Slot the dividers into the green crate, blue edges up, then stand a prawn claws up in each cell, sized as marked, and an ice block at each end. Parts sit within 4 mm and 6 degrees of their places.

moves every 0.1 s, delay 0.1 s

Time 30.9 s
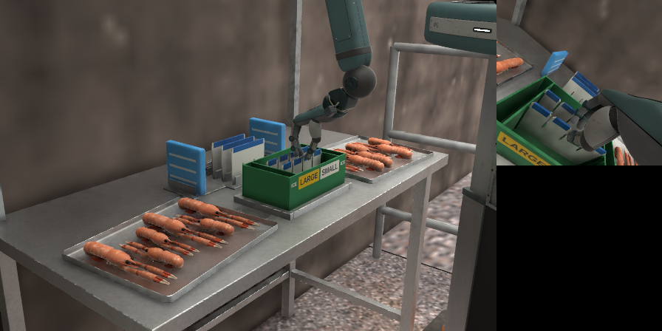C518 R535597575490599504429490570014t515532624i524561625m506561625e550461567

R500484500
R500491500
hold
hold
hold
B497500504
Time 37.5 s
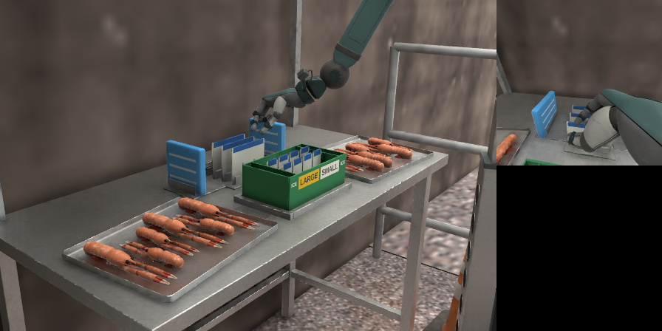C518 R505588595443573462442497581008t515530625i515563625m506544574e603482582

R492510528496507503500
R496511515498504502500
R499505507
hold
R501500501
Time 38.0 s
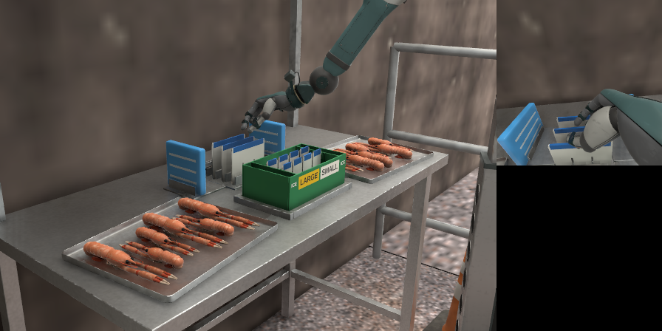C518 R501591605437568463450500587008t515530625i515563625m506544574e604489585

hold
R501507500
R502517500
R503523501
R502522501
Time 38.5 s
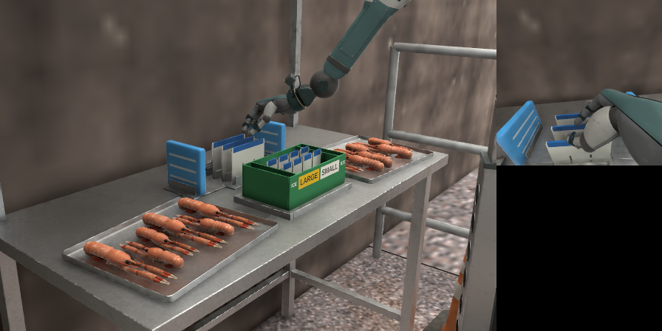C518 R501596605437568463450500587008t515530625i515563625m506544574e605495585

R501519500
R501516500
R501511500
R501505501
R501504500
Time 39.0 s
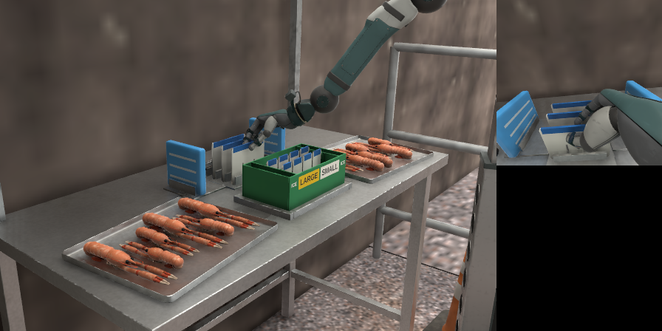C518 R501603605436568464450499587008t515530625i515563625m506544573e606503585

Rm500500501
Rt500506500i500496500
hold
Rt500506500i500495500
Rt500505500i501495500
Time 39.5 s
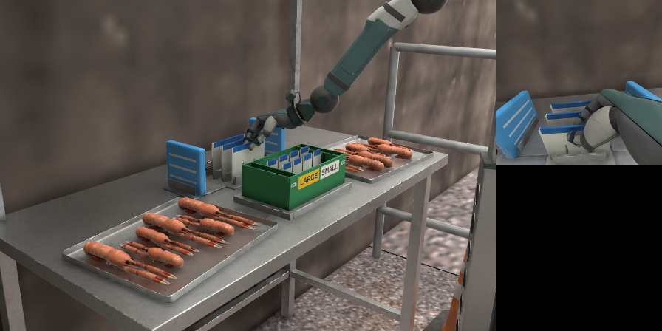C518 R501603605437568464450499587002t515535625i516560625m506543573e607504585

R501504499t500505500i501495500
R501504498t500506500i501495500
Rt500500499i500495500
Rt500504499i500497500
Rt501507498i501496498m500500499
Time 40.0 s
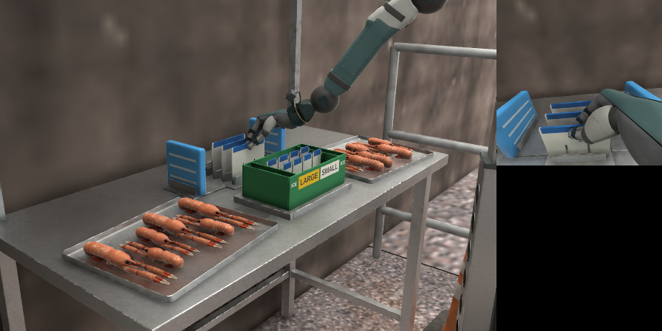C518 R502603606437568464450499587000t515538625i516554626m506543573e606504585

Rm500500497
Rt501508498i501495498
Ri500496499m500500497
Rm500500497
hold
